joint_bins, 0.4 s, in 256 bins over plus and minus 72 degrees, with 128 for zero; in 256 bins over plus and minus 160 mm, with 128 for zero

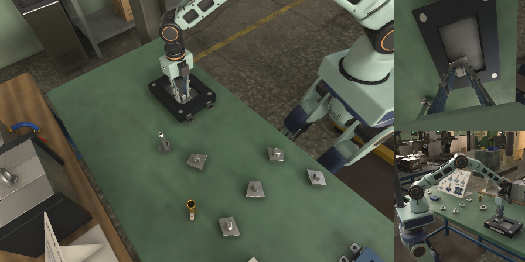R joints 27 52 4 74 -4 54 51, 584 -246 63, 0 0 -100, -96 -29 0, 29. Torso joints 405. Base. Camera 721 389 736, -16 -55 -82, -93 35 -6

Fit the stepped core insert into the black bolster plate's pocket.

127 120 129 130 128 134 126 54 128 128 128 128
